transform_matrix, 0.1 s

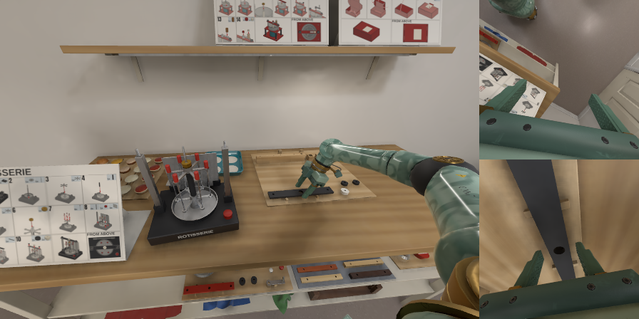R 482 -498 938, 11 33 -94, -95 31 0, 58. L 450 601 1245, 0 0 -100, -1 100 0, 110. Base. Head -25 34. Camera 132 -37 1438, 76 -35 -55, -42 -91 0
right matrix: -0.294 -0.949 0.110 0.482 -0.892 0.314 0.326 -0.498 -0.344 -0.002 -0.939 0.938; gripper: 0.058
left matrix: -1.000 -0.008 -0.002 0.450 -0.008 1.000 0.004 0.601 0.002 0.004 -1.000 1.245; gripper: 0.110
base: 0.000 0.000 0.000
head: -0.431 0.585

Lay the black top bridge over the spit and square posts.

right matrix: -0.294 -0.949 0.111 0.482 -0.892 0.314 0.325 -0.497 -0.343 -0.004 -0.939 0.934
left matrix: -1.000 -0.008 -0.001 0.450 -0.008 1.000 0.004 0.601 0.001 0.004 -1.000 1.245
head: -0.432 0.586
